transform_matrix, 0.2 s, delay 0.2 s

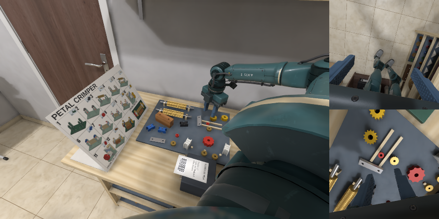R 341 -570 115, 1 0 -100, -98 20 -1, 40. L 360 329 298, 0 0 -100, 49 -87 0, 110. Base. Head -42 41. Camera 92 -56 586, 56 -51 -66, -67 -74 0
right matrix: -0.196 -0.980 0.007 0.341 -0.981 0.196 0.000 -0.570 -0.002 -0.007 -1.000 0.115; gripper: 0.040
left matrix: 0.873 0.488 0.003 0.360 0.488 -0.873 0.000 0.329 0.003 0.001 -1.000 0.298; gripper: 0.110
base: 0.000 0.000 0.000
head: -0.733 0.715

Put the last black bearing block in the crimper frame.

right matrix: -0.603 -0.798 0.011 0.414 -0.798 0.603 0.002 -0.499 -0.008 -0.007 -1.000 0.087
left matrix: 0.873 0.488 0.003 0.360 0.488 -0.873 0.000 0.329 0.003 0.002 -1.000 0.298
